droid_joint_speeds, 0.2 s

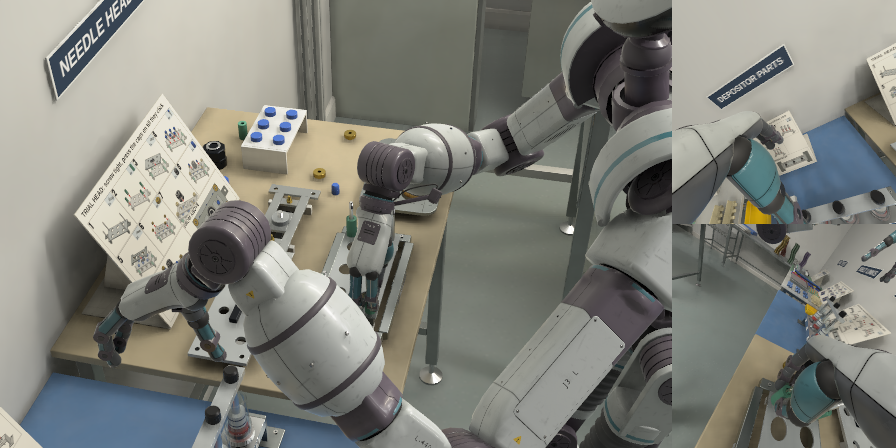R joints 28 35 -35 128 52 -79 -16, 456 -38 83, 2 0 -100, 35 94 1, 11, tips 20 42 153, 34 73 155, 8 73 154. L joints 56 39 -12 104 40 -102 18, 728 367 361, 0 0 -100, -100 0 0, 119, tips 21 14 152, 30 -130 154, 6 -130 154. Torso joints 554. Base. Camera 404 1269 1349, 7 -77 -64, -100 -7 -3

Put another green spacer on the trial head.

[-0.01, 0.00, -0.01, -0.01, -0.01, 0.01, 0.00, 0.90, -0.005, -0.020, 0.000, 0.000, 0.015, 0.000, 0.000, 0.010, 0.000, 0.00, 0.00, 0.00, 0.00, 0.00, 0.00, 0.00, 0.00, 0.000, 0.000, 0.000, 0.000, 0.000, 0.000, 0.000, 0.000, 0.000, 0.000, 0.000, 0.000, 0.00]
